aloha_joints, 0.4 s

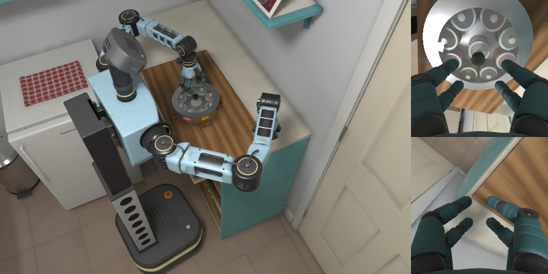R joints 93 58 -92 102 -90 84 102, 503 -249 150, 9 6 -99, -54 84 0, 20, tips 19 -18 131, 19 18 131, -19 18 131, -19 -18 131. L joints 93 53 -89 126 -86 84 86, 388 130 161, 4 -12 -99, 97 24 0, 58, tips 18 38 131, 19 -37 131, -19 -33 131, -19 33 131. Torso joints 752. Base. Camera -129 -873 1337, 28 51 -81, 85 -53 -4
[1.625, 0.933, -1.556, 2.192, -1.509, 1.468, 1.503, 0.52, 0.018, 0.038, 0.131, 0.019, -0.037, 0.131, -0.019, -0.033, 0.131, -0.019, 0.033, 0.131, 1.629, 1.008, -1.610, 1.778, -1.563, 1.463, 1.777, 0.18, 0.019, -0.018, 0.131, 0.019, 0.018, 0.131, -0.019, 0.018, 0.131, -0.019, -0.018, 0.131, 0.752, 0.000, 0.000, 0.000]

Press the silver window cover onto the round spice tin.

[1.689, 1.334, -1.524, 2.260, -1.400, 1.558, 1.184, 0.54, 0.018, 0.038, 0.131, 0.019, -0.039, 0.131, -0.019, -0.037, 0.131, -0.019, 0.038, 0.131, 1.628, 1.008, -1.610, 1.776, -1.564, 1.462, 1.775, 0.18, 0.019, -0.018, 0.131, 0.019, 0.018, 0.131, -0.019, 0.018, 0.131, -0.019, -0.018, 0.131, 0.752, 0.000, 0.000, 0.000]
